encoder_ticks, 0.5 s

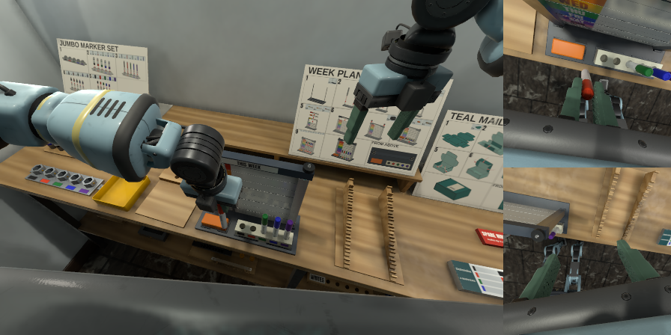R joints 121 42 -91 104 107 -99 51, 432 -200 381, 0 -1 -100, 21 -98 0, 80. L joints 110 31 -107 124 79 -74 83, 369 97 197, 16 -3 -99, -20 -98 -1, 16. Torso joints 503. Base. Head 4 48. Camera 112 5 626, 67 5 -74, 7 -100 0
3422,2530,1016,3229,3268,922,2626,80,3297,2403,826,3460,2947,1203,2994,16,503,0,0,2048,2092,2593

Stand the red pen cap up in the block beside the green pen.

3421,2530,1016,3230,3268,922,2626,80,3252,2252,840,3332,2940,1207,3032,0,503,0,0,2048,2092,2593
